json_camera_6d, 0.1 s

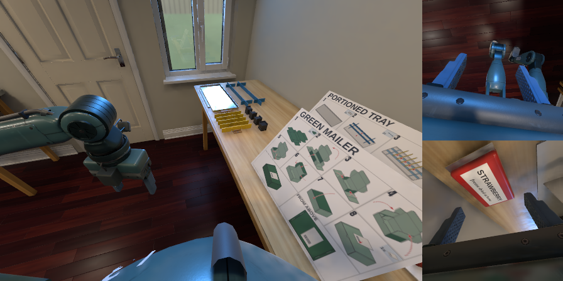R 737 167 520, -2 30 95, -100 4 -4, 96. L -195 120 380, 1 75 66, 100 5 -7, 80. Base. Camera 526, 0 -75 -66
{"right": {"position": [0.737, 0.167, 0.520], "rotation": [0.048, 0.954, -0.295, -0.999, 0.039, -0.035], "gripper": 0.096}, "left": {"position": [-0.195, 0.120, 0.380], "rotation": [0.082, -0.657, 0.749, 0.997, 0.048, -0.068], "gripper": 0.080}, "base": [0.000, 0.000, 0.000]}

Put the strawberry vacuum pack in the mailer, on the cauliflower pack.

{"right": {"position": [0.738, 0.185, 0.536], "rotation": [0.047, 0.954, -0.295, -0.999, 0.040, -0.031], "gripper": 0.096}, "left": {"position": [-0.195, 0.121, 0.380], "rotation": [0.082, -0.657, 0.749, 0.997, 0.048, -0.067], "gripper": 0.080}, "base": [0.000, 0.000, 0.000]}
